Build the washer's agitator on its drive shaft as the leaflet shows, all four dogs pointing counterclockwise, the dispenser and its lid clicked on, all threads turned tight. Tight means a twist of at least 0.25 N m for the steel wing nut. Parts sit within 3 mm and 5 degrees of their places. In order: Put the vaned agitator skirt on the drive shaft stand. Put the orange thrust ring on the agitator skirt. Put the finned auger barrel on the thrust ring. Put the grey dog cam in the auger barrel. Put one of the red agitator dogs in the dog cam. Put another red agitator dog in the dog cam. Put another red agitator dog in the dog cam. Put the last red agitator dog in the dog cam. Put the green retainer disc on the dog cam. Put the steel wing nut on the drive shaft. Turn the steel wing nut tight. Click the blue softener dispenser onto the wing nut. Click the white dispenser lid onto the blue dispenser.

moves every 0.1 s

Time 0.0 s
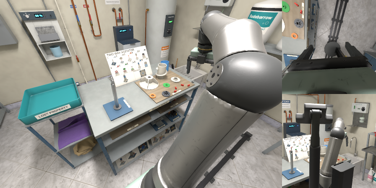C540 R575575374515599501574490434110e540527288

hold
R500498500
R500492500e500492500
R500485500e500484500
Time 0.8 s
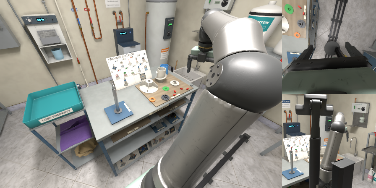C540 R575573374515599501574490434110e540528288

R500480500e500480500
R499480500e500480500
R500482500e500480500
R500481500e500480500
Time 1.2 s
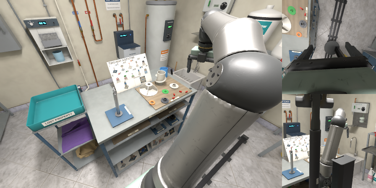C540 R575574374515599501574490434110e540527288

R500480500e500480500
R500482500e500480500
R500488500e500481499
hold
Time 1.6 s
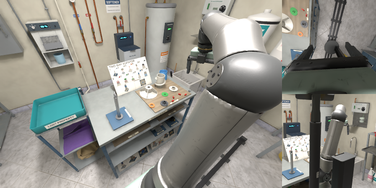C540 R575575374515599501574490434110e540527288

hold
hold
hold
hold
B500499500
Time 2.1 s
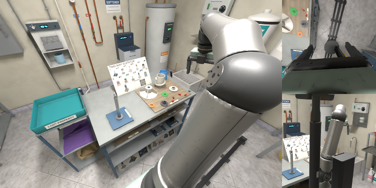C540 R575575374515599501574490434110e540527288

B500492500
B500480500
B500467500
B500457499
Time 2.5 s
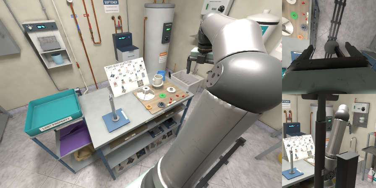C540 R575575374515599501574490434110e538527286

B500448499
B500442500
B500439500
B500440499
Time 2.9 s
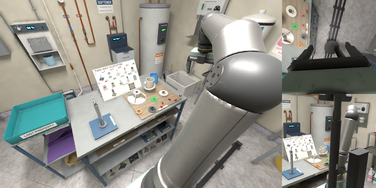C540 R575575374515599501574490434110e540527287

B501443499
B501448500
B500456500
B500467500
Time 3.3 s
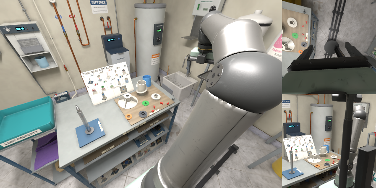C540 R575575374515599501574490434110e538527287

B500479500
B500491500
hold
hold
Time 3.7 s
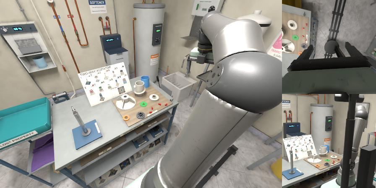C540 R575575374515599501574490434110e541527288

hold
hold
hold
R488506507502501499484
R475513514504501497500
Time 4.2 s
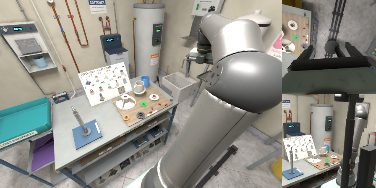C540 R575576375515599502574490434110e539526288

R465518518505501496500
R461520521506502496500
R459521523506502496500
R459522523506502496500
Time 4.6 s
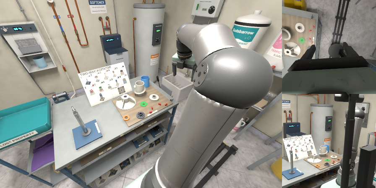C540 R557585385522597510571491431094e534526289

R460522522507502496500
R459522522507502495500
R459522522506502495500
R460523522506502496500e503507522
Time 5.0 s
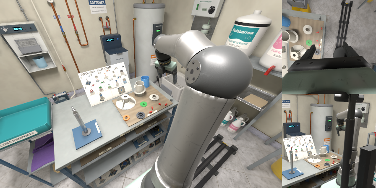C540 R538595395530594518568492427094e533527296

R460523522506502496500e502508526
R460523521506502495500e498510529
R460524521506502495500
R461524521506502495500
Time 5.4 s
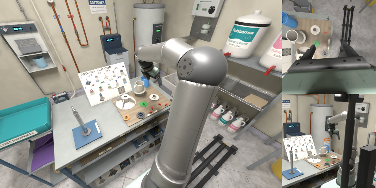C540 R521606405537589525565494425094e532531309

R461524522506502495500
R460524522506502495500
R461525521506502495500
R462526520506502495500
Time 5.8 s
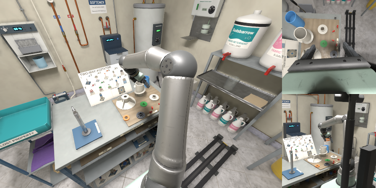C540 R505615414544584530563495422094e525539325

R462526520506502495500e476525535
R462527520506502495500e473528534
R463528520506503494500e468530531
R464529519506503494500e465533528
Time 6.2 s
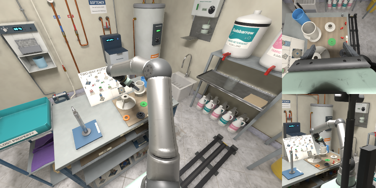C540 R486629424554576536559497419094e512552341

R465531519506502495500e465535525
R468533518505502495500
R472534515505502494500
R477533512505502495500
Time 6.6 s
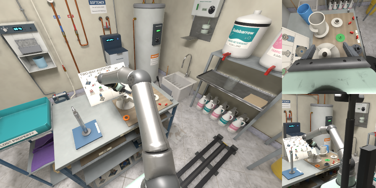C540 R473642431560570539555499417094e496569351

R485526507504501497500
R493520504503500498500
R498511501
R500503500500500499500
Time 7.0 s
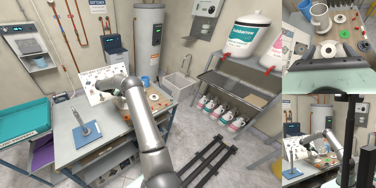C540 R467653434564564541554500416094e489577353

hold
hold
R499511503500501501500
R498521505
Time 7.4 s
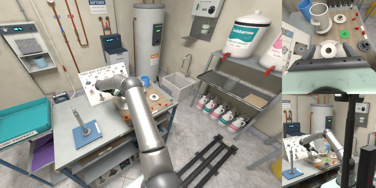C540 R467654435565564541553500415094e489579354

R499528504e498520508
R500528501
R500521500
R499511500
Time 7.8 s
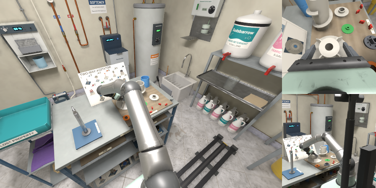C540 R467665435565565540553500415094e487586357

R500505500
hold
hold
R500499500500500500460
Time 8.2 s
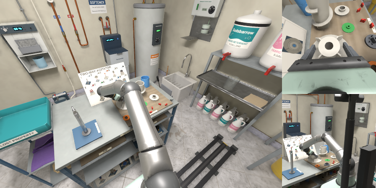C540 R467667436565564541553500415094e487587357

R500500500500500500460
R500500500500500500460
R500500500500500500490
R500500500500500500490
R500500500500500500490
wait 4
R499485499500495500500
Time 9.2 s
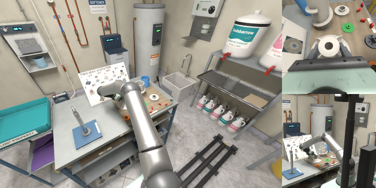C540 R467667436565564541553500415067e487587357

R498469498500489500500
R496456494500484500500
R493452490500480500500e524451480
R490450486500478500500e526450476
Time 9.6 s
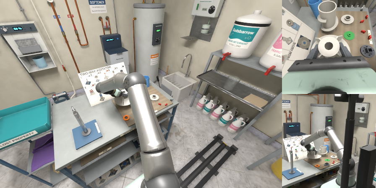C540 R466653434555565553569500427067e495568350

R490451484500477500500e524452472
R489453482500477500500e524456468
R489453480500478500500e523460465
R488453478500478500500e522462462
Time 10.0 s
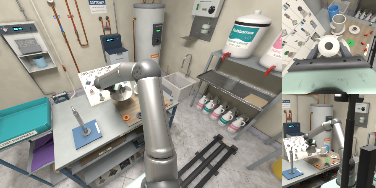C540 R461631426533565569590500456067e506548336

R487454477500478500500
R487455476500477500500
R486456475500477500500
R485457473500478500500
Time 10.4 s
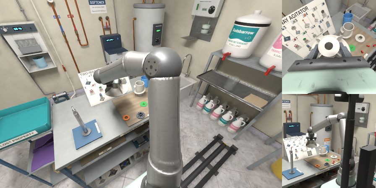C540 R454609414504565576600500495067e514533316

R485458472500478500500
R486460471501478500500e510483454
R487464471500480500500
R489473477500484500500
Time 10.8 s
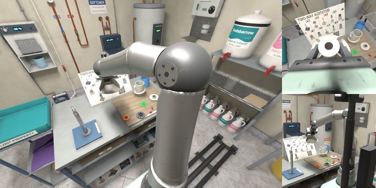C540 R447592401479565573596500528067e518525295

R491483483500489501500e497494474
R493489487500492501500
R493489487500493500500
R494490487500493500500e505498490
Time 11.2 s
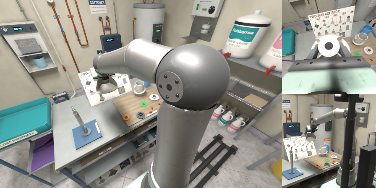C540 R444587395469565570591500541067e517523285

R494491487500493501500e515500498
R493501484500489501500e526503508
R491516478500484500500e532506515
R492523481501484500500e527506518
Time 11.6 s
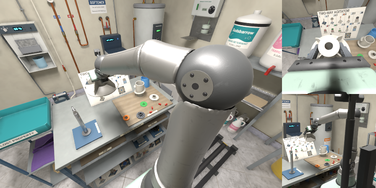C540 R440588386456565562582500557067e527524288

R495522490500488500500e519506519
R498516497499493500500
R499506500500497500500
R500500499
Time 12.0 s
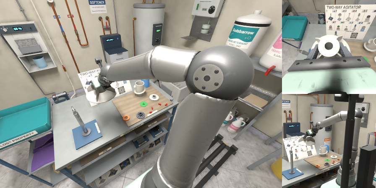C540 R439595384449565557574500567067e532526293

hold
hold
R489499493500501501500
R472498482500504501500
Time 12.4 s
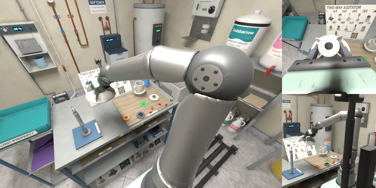C540 R438595383449565557575500567067e530526292

R467498478500505500500
R474498482501503500500
R482499488501502500500
R482500489500503500500e482499492
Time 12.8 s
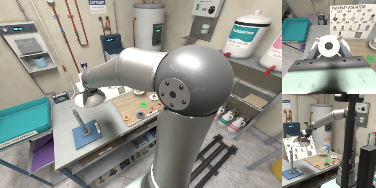C540 R425595375452564560578500562067e515523283

R480499487500503500500e488500498
R479498487500502500500
R479498487500503500500
R478499486500503501500
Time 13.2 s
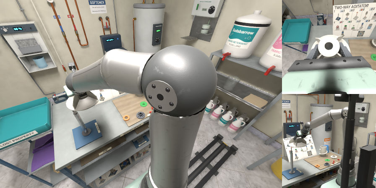C540 R416594369456565562581500558067e511523284

R474501483500503501500
R468506479500504500500
R473514482500503500500
R485523489
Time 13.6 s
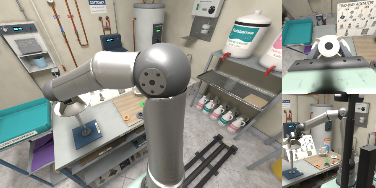C540 R404598361459564564584500554067e507526295

R495526496
R499525499500500500500e494507517
R500524499
R501524499
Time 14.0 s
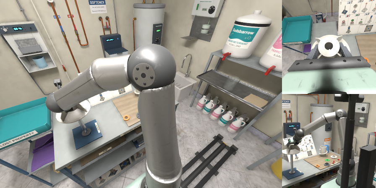C540 R402609361459564565584500554067e504528303

R500528499
R501536500
R500541500
R500542500e485518531
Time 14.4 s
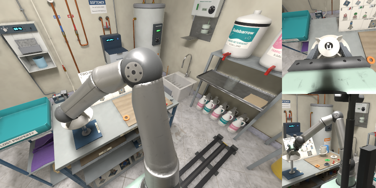C540 R402625360459564565584500554067e499533313

R501542500e485521532
R501542500e484523530
R500541499e484525528
R500541500
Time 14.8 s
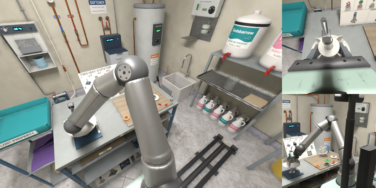C540 R402644360459564565584500554067e492544327

R501542500
R501542500
R501533500
R500519499500500500516
